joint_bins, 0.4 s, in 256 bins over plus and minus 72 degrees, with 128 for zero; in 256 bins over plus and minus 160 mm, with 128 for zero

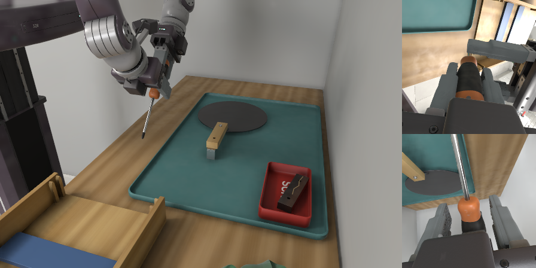R joints 2 31 49 86 75 47 19, 402 -41 188, -1 71 -70, -100 -1 0, 52. L joints -8 27 51 87 83 45 -68, 402 -16 206, 1 -70 -71, 0 -71 70, 30. Torso joints 912. Base. Camera 713 -659 456, -26 83 -49, 95 30 0

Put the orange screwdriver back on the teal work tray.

128 128 128 128 128 128 128 33 128 128 128 128 128 128 128 56 128 128 128 128
